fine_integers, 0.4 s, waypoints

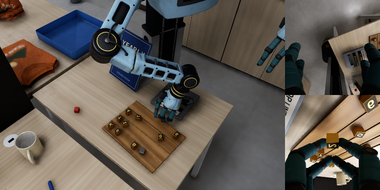R 347 -296 76, -11 -41 -91, 91 -41 8, 16, tips 19 -16 130, 19 16 131, -19 5 127, -19 -6 127. L 511 38 360, 0 0 -100, 0 -100 0, 112, tips 19 66 131, 19 -66 131, -19 -66 131, -19 66 131. Base. Camera 811 -626 836, -59 32 -75, 47 88 0
34735,-29557,7572,23705,15088,-4558,1607,1854,-1585,13031,1857,1642,13086,-1857,526,12673,-1857,-607,12659,51074,3755,36049,-31392,-2,43,11170,1857,6611,13104,1857,-6612,13102,-1857,-6611,13102,-1857,6615,13100,0,0,0

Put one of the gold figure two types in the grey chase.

25665,-19350,7586,26867,9089,-5315,139,1854,-131,12446,1857,-559,12060,-1857,-521,12145,-1857,442,12137,51068,3788,36051,-31400,-4,35,11170,1857,6611,13104,1857,-6612,13102,-1857,-6611,13102,-1857,6615,13100,0,10,2
